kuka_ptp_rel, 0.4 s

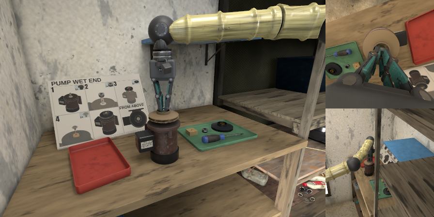R joints 112 20 74 74 112 88 -86, 872 -16 200, 0 0 -100, 69 73 0, 9. Torso joints 528. Camera 392 316 365, 79 -54 -30, -57 -82 -3

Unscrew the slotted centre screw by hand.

PTP_REL {A1 -2.68, A2 -0.62, A3 4.26, A4 -1.59, A5 -2.54, A6 2.51, A7 -42.88}
GRIP(5.2)
